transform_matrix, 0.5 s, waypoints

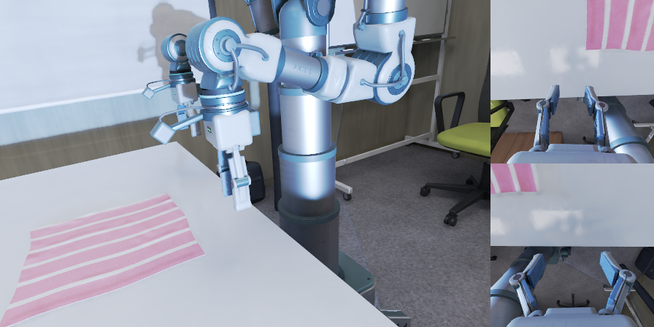R 231 -223 126, 1 0 -100, 7 -100 0, 92. L 278 191 118, -1 0 -100, -7 -100 0, 45. Base. Camera 435 599 334, -37 -86 -36, -90 43 -10
right matrix: 0.998 0.067 0.012 0.231 0.068 -0.998 -0.003 -0.223 0.011 0.004 -1.000 0.126; gripper: 0.092
left matrix: 0.998 -0.067 -0.007 0.278 -0.067 -0.998 0.004 0.191 -0.007 -0.004 -1.000 0.118; gripper: 0.045
base: 0.000 0.000 0.000

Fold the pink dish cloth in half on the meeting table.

right matrix: 0.897 0.442 0.008 0.301 0.442 -0.897 -0.002 -0.197 0.006 0.005 -1.000 0.119; gripper: 0.078
left matrix: 0.899 -0.437 -0.004 0.334 -0.437 -0.899 0.003 0.171 -0.005 -0.001 -1.000 0.112
